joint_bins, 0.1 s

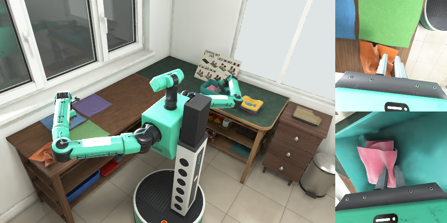R joints 103 135 -97 70 -69 73 -155, 74 -896 795, 57 -4 -82, -82 6 -57, 18. L joints 100 54 -85 97 97 -101 -51, 593 321 952, 1 -1 -100, -100 9 -1, 18. Torso joints 479. Base. Camera -528 1008 1963, 41 -69 -60, -84 -54 5

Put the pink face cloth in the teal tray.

128 128 128 128 128 128 128 51 128 128 128 128 128 128 128 42 128 128 128 128
